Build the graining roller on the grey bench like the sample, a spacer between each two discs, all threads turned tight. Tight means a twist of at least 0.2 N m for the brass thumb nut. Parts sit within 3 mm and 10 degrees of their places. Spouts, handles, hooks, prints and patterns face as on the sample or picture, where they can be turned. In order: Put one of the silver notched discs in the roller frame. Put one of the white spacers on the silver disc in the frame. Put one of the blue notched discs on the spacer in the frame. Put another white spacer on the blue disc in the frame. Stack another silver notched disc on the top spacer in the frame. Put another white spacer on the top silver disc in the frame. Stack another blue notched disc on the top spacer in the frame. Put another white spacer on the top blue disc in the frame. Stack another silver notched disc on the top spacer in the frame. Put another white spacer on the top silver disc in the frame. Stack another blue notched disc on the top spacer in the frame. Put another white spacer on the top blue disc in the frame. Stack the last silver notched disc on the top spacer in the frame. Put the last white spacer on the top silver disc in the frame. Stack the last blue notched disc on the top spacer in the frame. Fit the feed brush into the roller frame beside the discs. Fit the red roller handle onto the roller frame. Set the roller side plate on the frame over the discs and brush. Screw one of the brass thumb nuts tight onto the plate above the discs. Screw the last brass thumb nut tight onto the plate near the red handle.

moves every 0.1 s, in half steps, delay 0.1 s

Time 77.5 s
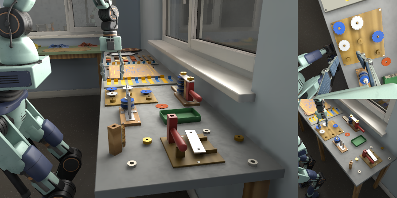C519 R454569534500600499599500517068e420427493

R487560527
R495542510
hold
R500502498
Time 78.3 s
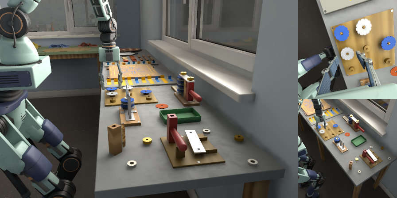C519 R451581539500600500599500517068e428434503

R502530502
R500524500
R500516500
R500508500
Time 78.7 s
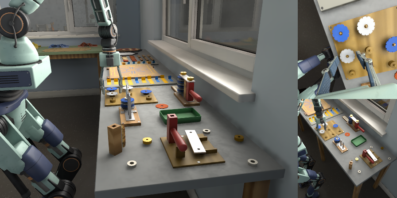C519 R451587539500600500599500517068e431437507

hold
hold
R500500500500500500482
hold
hold
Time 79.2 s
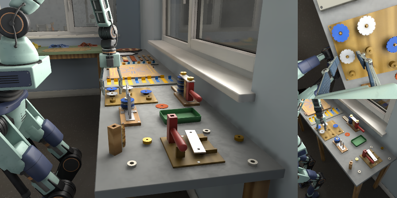C519 R451587539500600500599500517068e431438507

hold
hold
hold
hold
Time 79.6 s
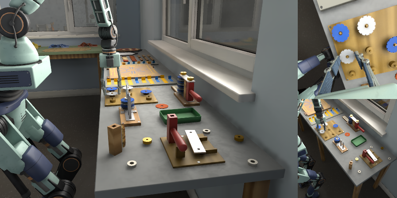C519 R451587539500600500599500517057e431438507

hold
R500472500
R502444496
R508420481
